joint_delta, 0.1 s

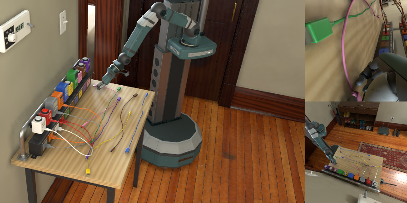R joints 84 55 93 -19 -52, 111 -680 1, -44 -44 -79, 71 -71 0, 13, tips 17 27 106, 17 67 107, 7 43 74. Torso joints 629. Base. Camera 1899 -1476 1216, -69 47 -55, 49 86 11

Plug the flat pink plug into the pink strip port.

R503502504486491494t501503500i500495500m500500500 B500500500
